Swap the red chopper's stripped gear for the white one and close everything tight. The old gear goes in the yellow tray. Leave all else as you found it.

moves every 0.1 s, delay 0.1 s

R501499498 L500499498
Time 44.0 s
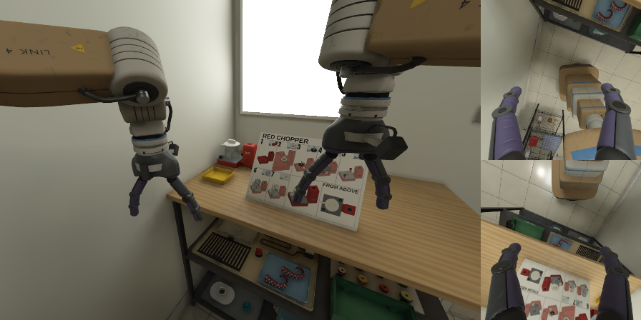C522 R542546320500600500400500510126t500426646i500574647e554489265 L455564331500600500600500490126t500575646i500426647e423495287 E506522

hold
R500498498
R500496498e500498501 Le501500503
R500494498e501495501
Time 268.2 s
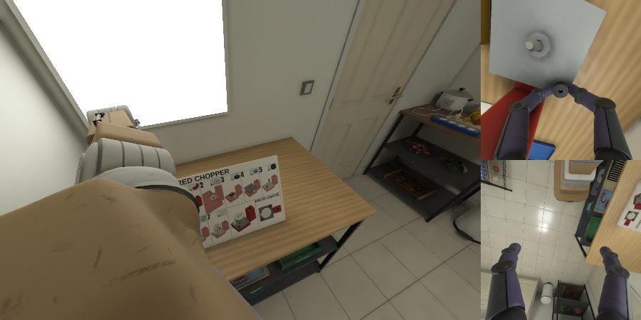C540 R600540256500600499446500584126t500426646i500574647e562482209 L393665383500600500432500573020t500518646i500482646e419554348 E557540

L500497498500523500500
L500497498500543500500
L500497498500552500500
L500497498500555500500
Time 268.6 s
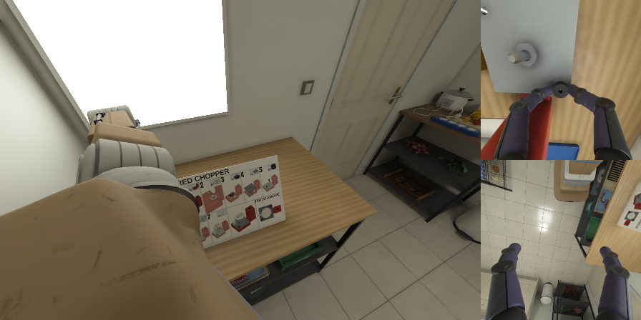C540 R600540255500600499446500584126t500426646i500574647e563482208 L393665383500600500467500594019t500518646i500482646e419554348 E557540

L500497497501555500500
L500497497501555500500
L500497498500555500500
L500497498500556500500
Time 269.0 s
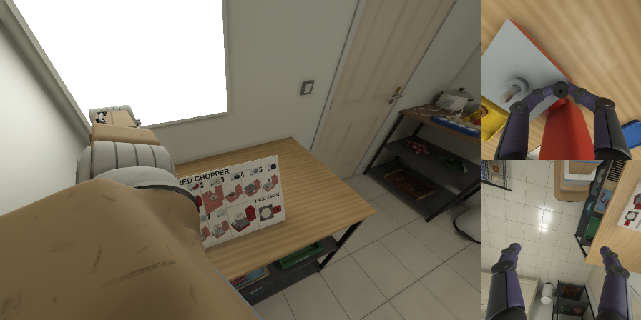C540 R600540255500600499446500584126t500426646i500574647e563482208 L393665383500600500545500589019t500518646i500482646e420553349 E557540

L500497498500556500500
L500497498500553500500
L500497498500534500500
hold
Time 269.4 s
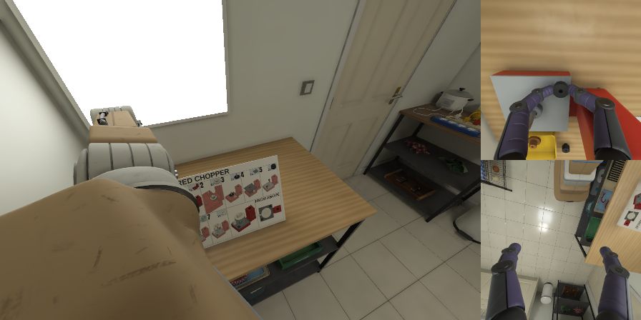C540 R600540255500600499446500584126t500426646i500574647e563482208 L393665383500600500594500533019t500518646i500482646e420554349 E557540

hold
hold
Lt500493498i500510497
L500497498500497500500t500499500i500501500
L500497498500486500500t500502500i500498500
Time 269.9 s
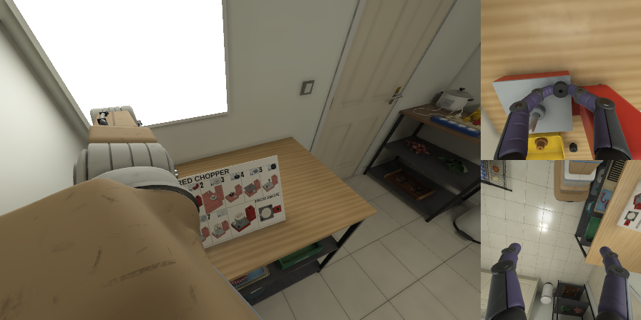C540 R600540255500600499446500584126t500426646i500574647e563482208 L393665383500600500595500530020t500518646i500482647e420554349 E557540

L500498498500472500500t500504500i500496500
L500498498500457500500t500506499i500496499
L500498498500446500500i500496499
L500498498500441500500t500502500i500498500
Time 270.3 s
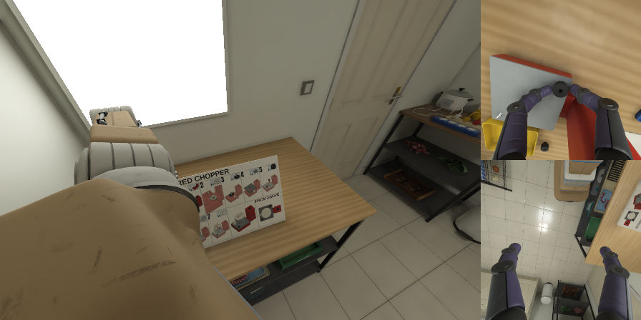C540 R600540256500600500446500584126t500426646i500574647e562482209 L393665384500600500571500571030t500524646i500477646e420554349 E557540

L500498498500439500500
L500498498500439500500
L500498498500439500500
L499497497500440500500
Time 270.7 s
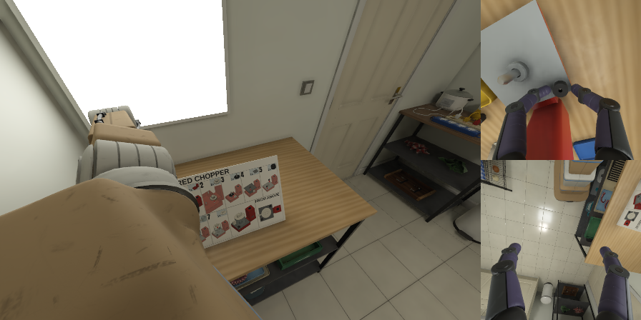C540 R600540256500600499446500584126t500426646i500574647e562482209 L393665384500600500491500600032t500525646i500476647e419554348 E557540

L499497497500443500500
L500497498500464500500
hold
L500498498500498500500
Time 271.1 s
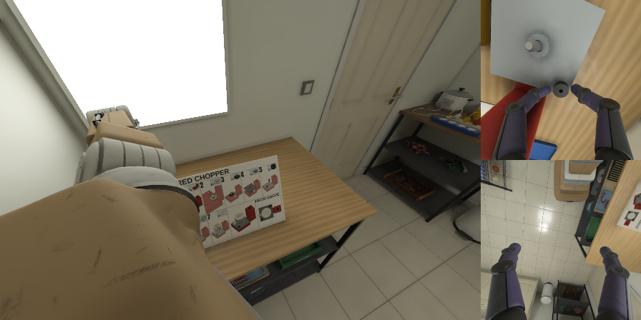C540 R600540256500600499446500584126t500426646i500574647e562482209 L393665384500600500432500573032t500525646i500476647e419554348 E557540

hold
hold
Lt500494500i500505500
hold
Lt500494500i500505500
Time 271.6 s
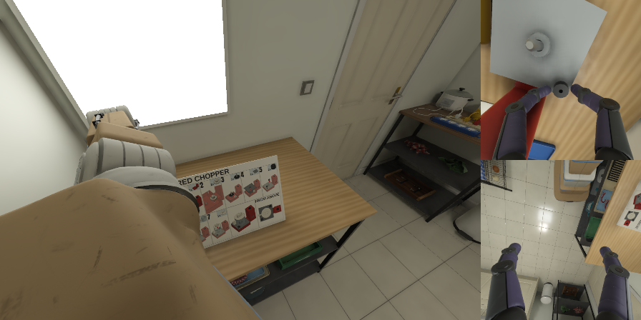C540 R600540256500600499446500584126t500426646i500574647e562482209 L393665383500600500432501573030t500523646i500477647e419554348 E557540

Li500505500
Lt500500499i500505500
Lt500495498i500505498
Lt500490496i500511495
Lt500485494i500518492
L500497498501504500500
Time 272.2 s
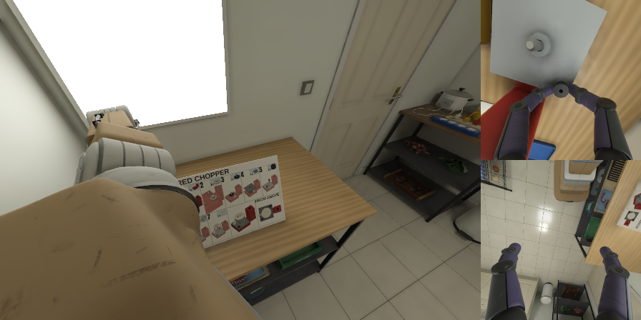C540 R600540256500600499446500584126t500426646i500574647e562482209 L393665383500600500432501573020t500519646i500482646e419554348 E557540

L500497498501523500500t500486495i500518493
L500497498500543500500
L500497498500553500500
L500497498500555500500t500487495
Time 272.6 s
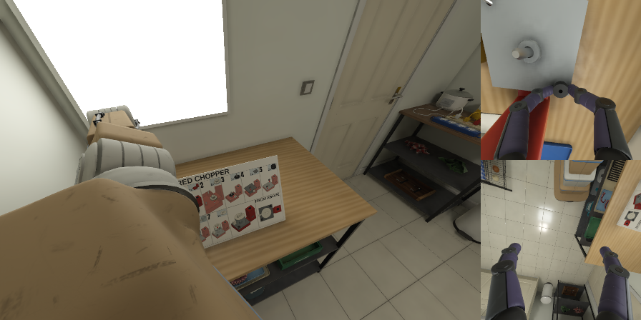C540 R600540255500600499446500584126t500426646i500574647e563482208 L393665383500600500458500591019t500518646i500482646e419554348 E557540

L500497498501555500500
L500497497501556500500
L500497498501555500500
L500497498500556500500
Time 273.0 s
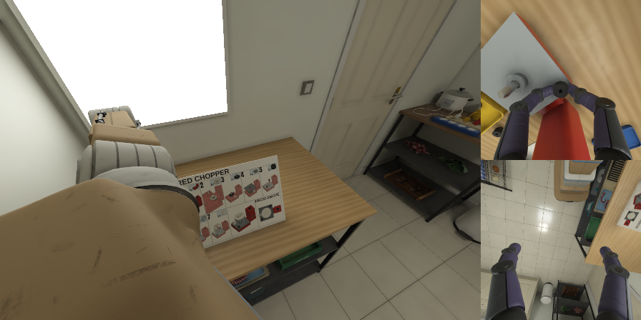C540 R600540255500600499446500584126t500426646i500574647e563482208 L393665383500600500536500593019t500518646i500482646e420554348 E557540

L499497498500555500500
L499497498500551500500
L500497498501534500500
hold
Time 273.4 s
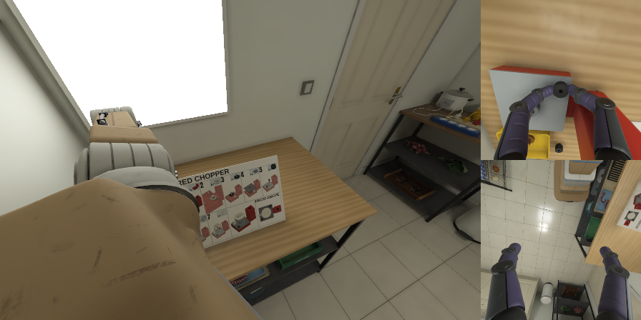C540 R600540255500600499446500584126t500426646i500574647e563482208 L393665383500600500592500539019t500518646i500482646e420554349 E557540

L499497498
L499497498500500500500
hold
hold
Lt500490497i500514495
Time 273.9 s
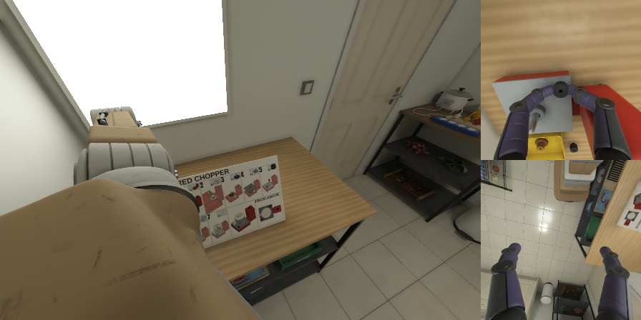C540 R600540255500600499446500584126t500426646i500574647e562482208 L393665383500600500596500529019t500518646i500482646e420554349 E557540

L500497498500497500500t500497499i500505499
L500497498500486500500t500501500i500499500
L500498498500472500500t500503500i500497500
L500498498500457500500t500504500i500495500
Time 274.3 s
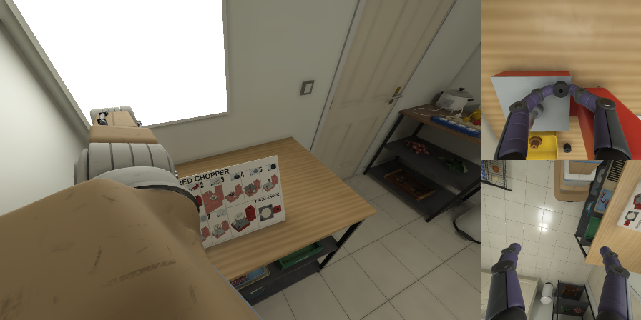C540 R600540255500600500446500584126t500426646i500574647e562482208 L393665383500600500591500542022t500520646i500481647e420554349 E557540

L500498498500446500500
L500498498500441500500t500503500
L500498498500438500500
L500498498500439500500
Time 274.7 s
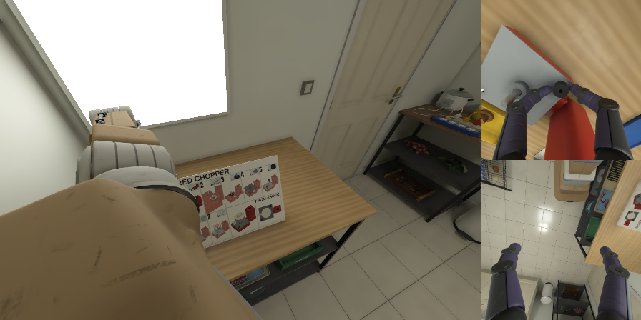C540 R600540256500600499446500584126t500426646i500574647e562482209 L393665384500600500534500594030t500524646i500477647e420554349 E557540

L500498498500439500500
L500498498500439500500
L500497498500444500500
L500497497500464500500
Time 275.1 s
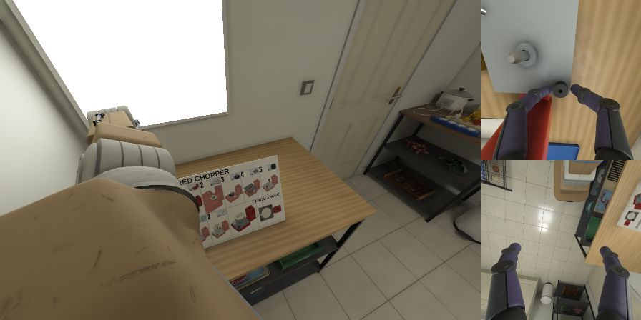C540 R600540256500600499446500584126t500426646i500574647e562482209 L393665384500600500448500586031t500524646i500476647e419554348 E557540

hold
L500497498500498500500
hold
hold
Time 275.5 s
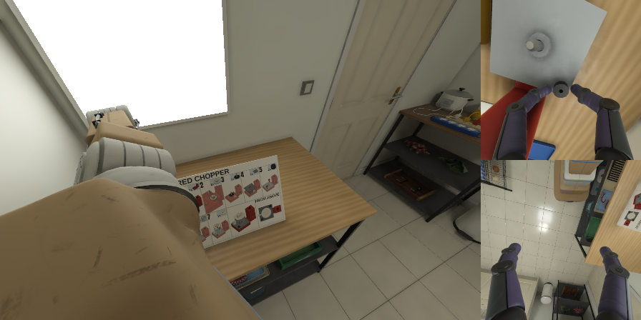C540 R600540256500600499446500584126t500426646i500574647e562482209 L393665384500600500432500573031t500524646i500476647e419554348 E557540

Lt500494500i500505500
hold
Lt500494500i500505500
Lt500499500i500505500
Lt500496498i500505498
